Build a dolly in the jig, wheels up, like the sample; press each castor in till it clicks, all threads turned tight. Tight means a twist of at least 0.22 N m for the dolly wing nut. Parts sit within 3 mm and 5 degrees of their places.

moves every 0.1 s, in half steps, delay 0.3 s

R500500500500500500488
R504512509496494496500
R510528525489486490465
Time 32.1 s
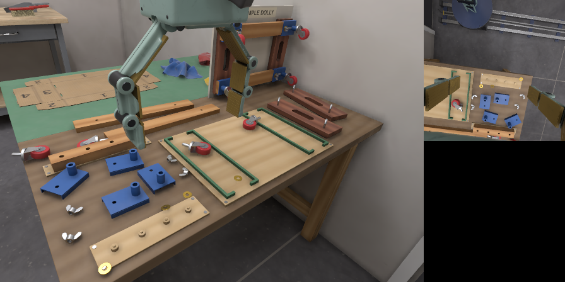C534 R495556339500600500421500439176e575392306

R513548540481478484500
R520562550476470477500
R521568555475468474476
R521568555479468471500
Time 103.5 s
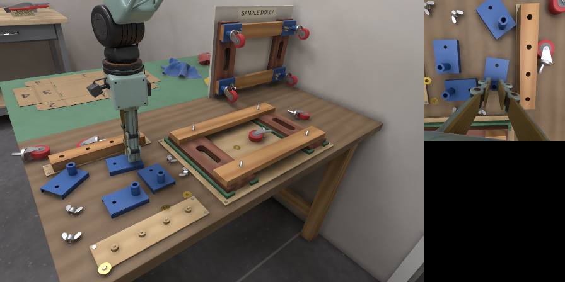C534 R450615401500600499453500588021e519456341

R502446501500498500500
R504408502500488500500
R508394506500474500500
R517410511498456499500
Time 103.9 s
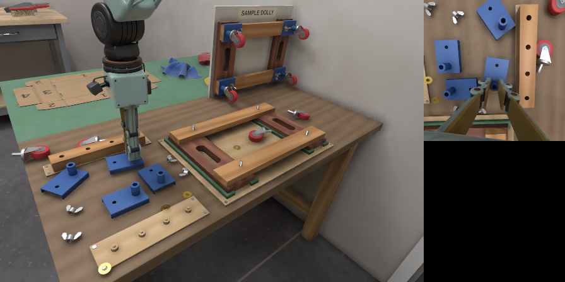C534 R450612401500600500453500588021e520455341

R521444515498440499500
R521480517498434499500
R523492516498432499500
R522498518500432500500
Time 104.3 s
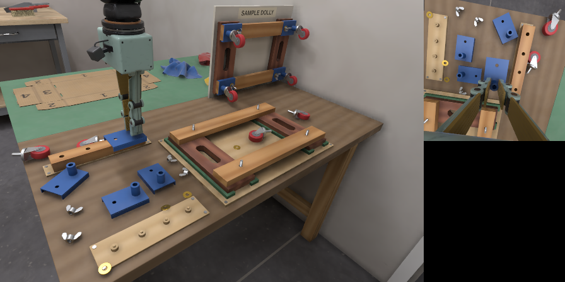C534 R453593403499600500432499573021e525443338

R522500518500432500500
R522500518503434499500
R522500518503434499500
R523498516500432500500
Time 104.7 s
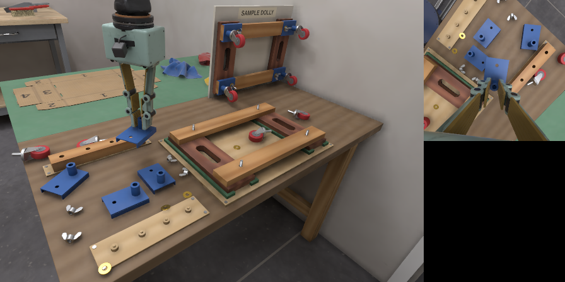C534 R458591407500600499403500523021e530441340

R523498516498432499500
R523498516498432499500
R522498518500434500500
R522498518500434500500
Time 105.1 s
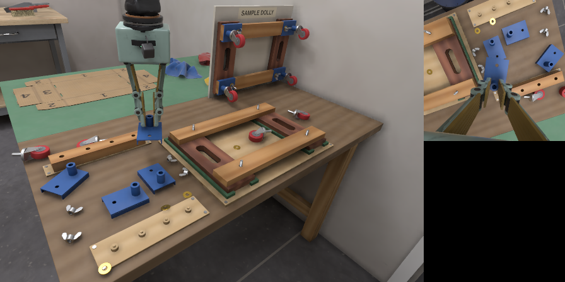C534 R463591411500600500404500471021e532440342

R523498516500432500500
R523498516501432498500
R522498518501432498500
R522498518500432500500
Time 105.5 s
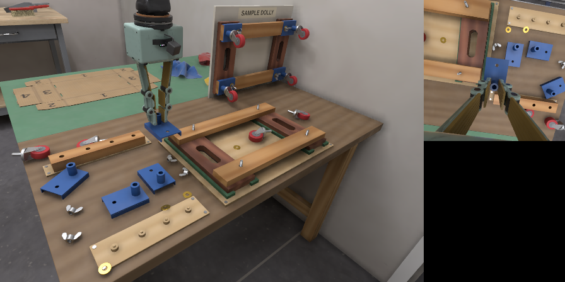C534 R468591415500600500431500427021e535439345

R523500516500432500500
R523498516500434500500
R522498518501434498500
R522498518501432498500
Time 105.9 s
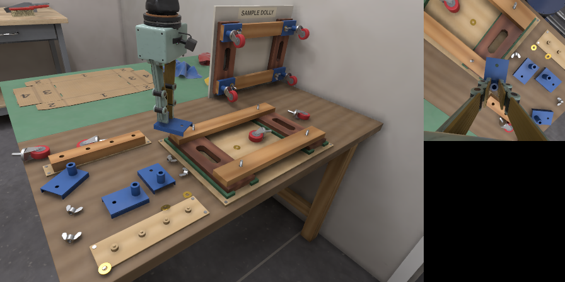C534 R472591418500600500471500404021e537439346

R522500518500432500500
R522508518500434500500
R521518515500438500500
R515532510501456498500
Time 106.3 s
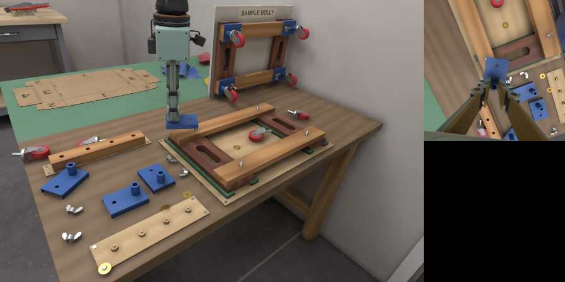C534 R478591422500600500528500404021e541438349

R508536506501476498500
R501524503501490498500
R500506500
hold
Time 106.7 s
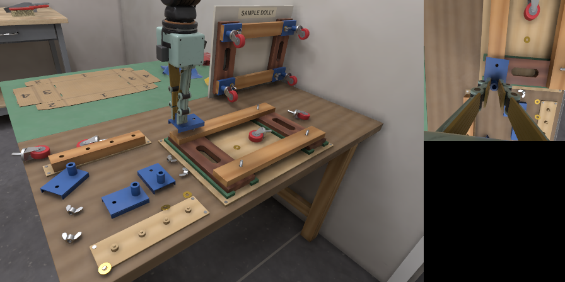C534 R481598425500600500559500419021e541442352

R500498500502500501500
R500498500500498500500
hold
hold
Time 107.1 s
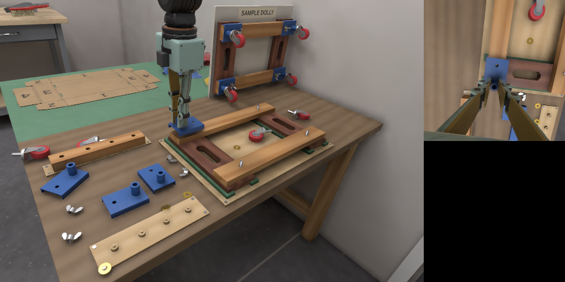C534 R481599425500600501560500420021e541442352

R502500501
R502504501
R502508501
R502508501
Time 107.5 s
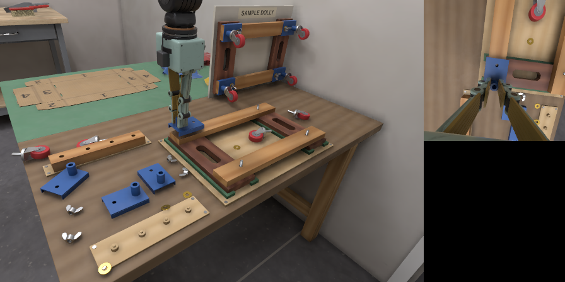C534 R481599425500600500561500421021e541442353

R502508501
R500510500
R500510500
R500510500
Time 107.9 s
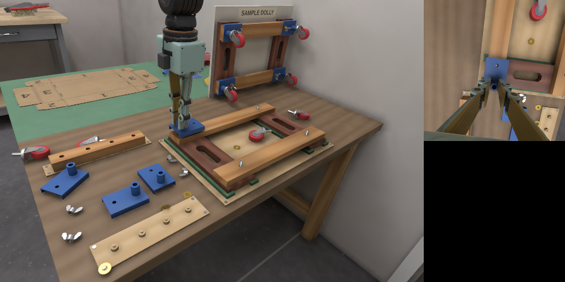C534 R482601425500600500561500421021e541443353

R500510500
R500510500
R500510500
R500508500
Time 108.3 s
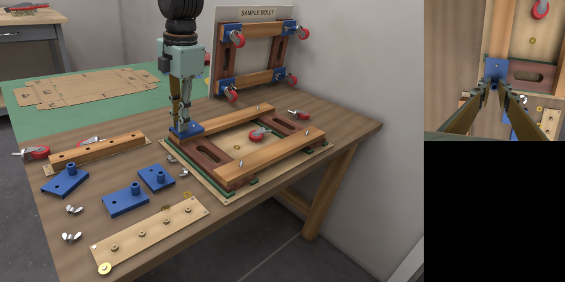C534 R482603425500600500561500421021e541444354

R500508500
R500504500
hold
hold
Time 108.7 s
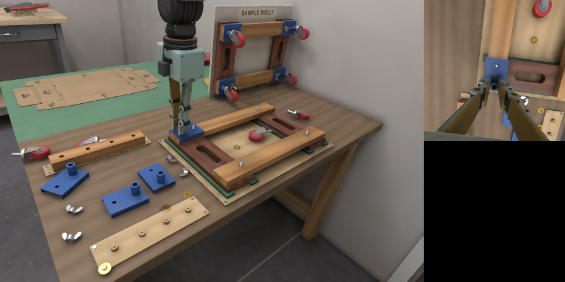C534 R482605425500600500561500421021e540446354

R500498500
hold
hold
hold
R500500500500500500519
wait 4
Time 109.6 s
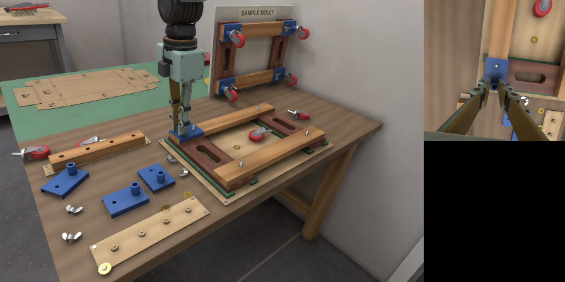C534 R482605425500600500561500421028e540446354

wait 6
R498500499
hold
hold
hold
R502478501
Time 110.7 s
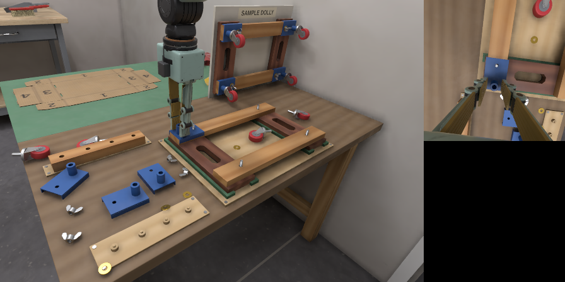C534 R482605425500600500561500421040e540446354

R501454498500502500500
R497436483500516500500
R494442463500534500500
R492464445498550499500
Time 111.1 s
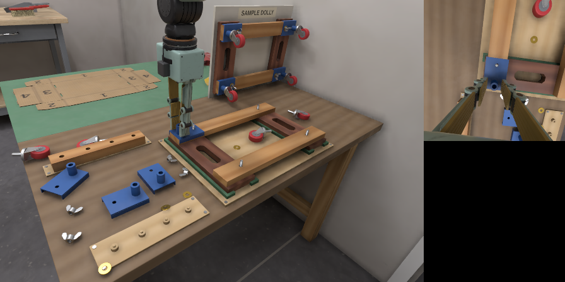C534 R482602425500600500561500421040e541443353

R490490435498562499500
R489512429498568499500
R488512427498568499503
R489512429497568501500
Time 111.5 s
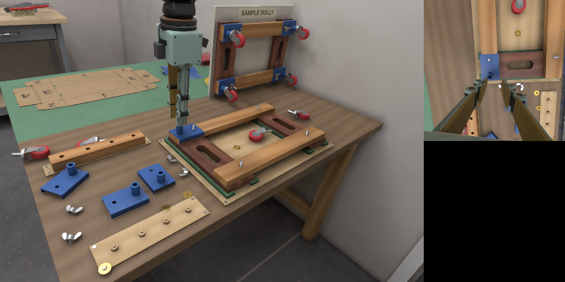C534 R480592416500600501535501406040e541433345

R489516429497568501500
R489514428498568499500
R488514427498566499500
R489516429496564500500
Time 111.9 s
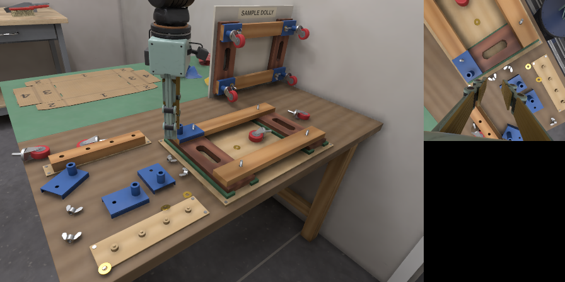C534 R478595400500600501483501401043e538429338

R490514435496562500500
R492510449497550501500
R494506463497532501500
R497502483498516499500
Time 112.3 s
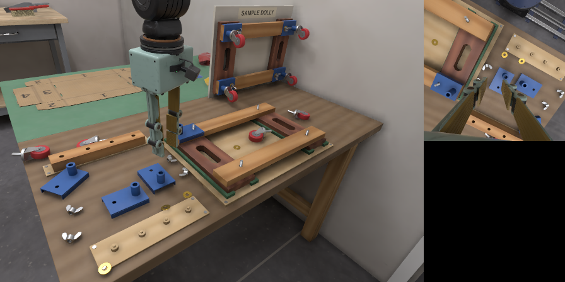C534 R475598386500600501442501419043e535426332

hold
hold
hold
R500522500
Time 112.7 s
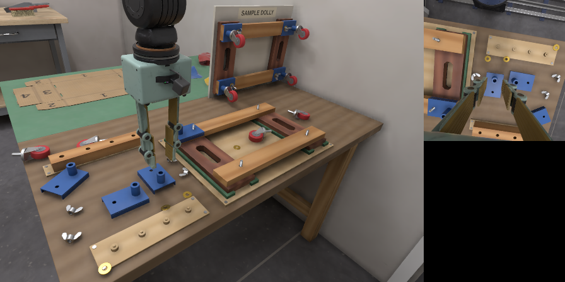C534 R474600378500600501422501437043e533425328

R500546500
R497564501
R498562499499500502500
R500548500
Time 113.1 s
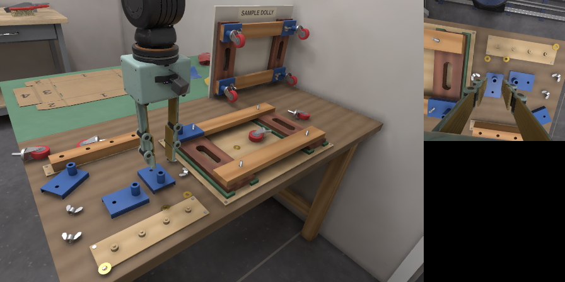C534 R474603378500600500422500437043e531428330

R502532501
R501514498
hold
R500500500
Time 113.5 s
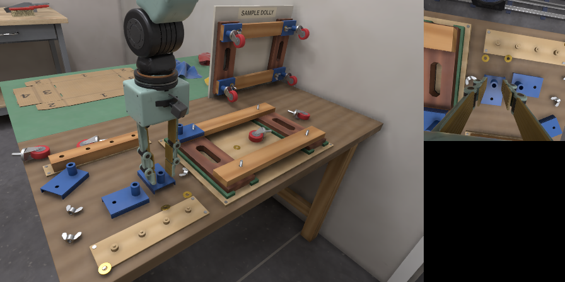C534 R474615378500600499422500437043e527436333

R500498500500500500467
R500500500
hold
hold
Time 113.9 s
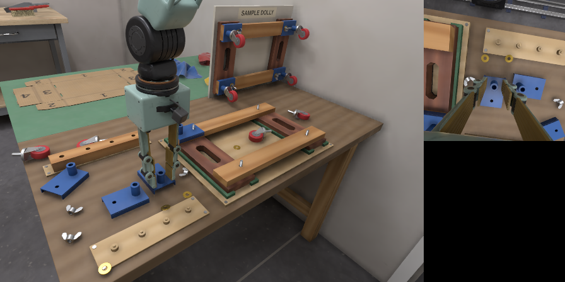C534 R474616378500600500422499437043e527436333

hold
hold
hold
hold
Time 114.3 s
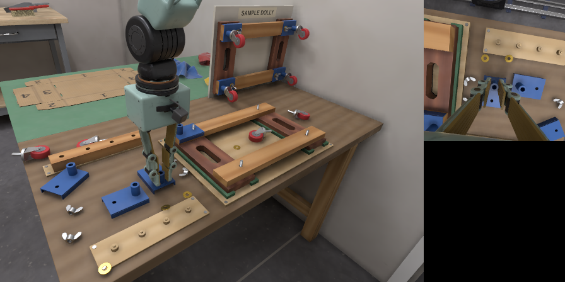C534 R474616378500600500422499437021e527436333

R500478500
R502450501500502500500
R508418502500510500500
R517402502500518500500
R536410500498536499500
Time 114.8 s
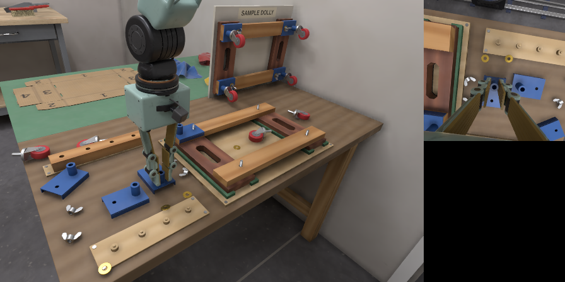C534 R474614378500600500422499437021e528435333

R551434501498554499500
R557468502498562499500
R560488501496564498500
R559498503499564497500
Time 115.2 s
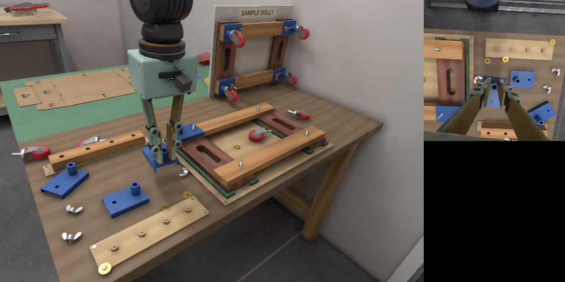C534 R478595378499600500413499451021e536421328

R559500503499564497500
R559500503499562497500
R559498503499562497500
R557498502501564498500
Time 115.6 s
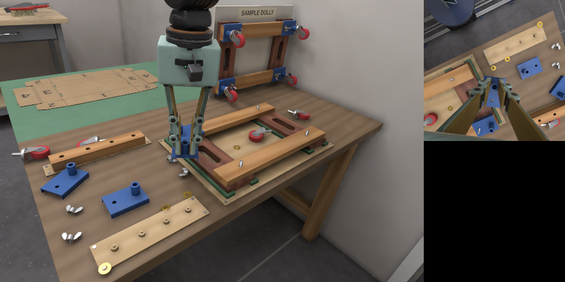C534 R493591379499600500400499504021e547413328

R560502501501564498500
R558512500500560500500
R553520502498556499500
R537530503499540497500
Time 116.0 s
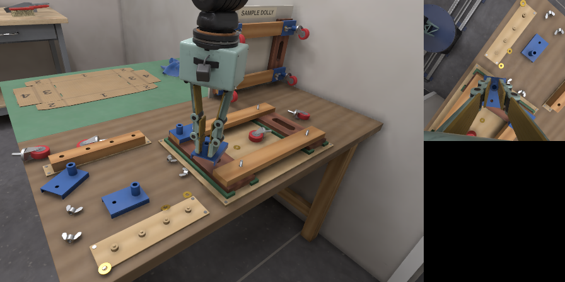C534 R504591379499600500411499545021e552411330

R520534501499520497500
R507522499502508496500
hold
hold
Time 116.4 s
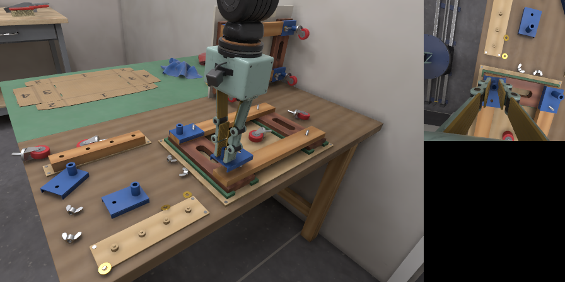C534 R515597380498600499437499578021e555412334

hold
R500500500
R500504500
R500508500
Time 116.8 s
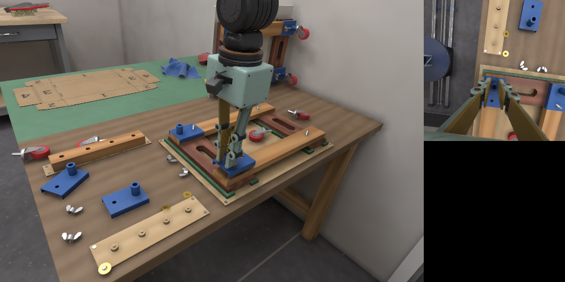C534 R516599380500600500439500579021e555412334

R500508500
R500508500
R500508500
R500508500
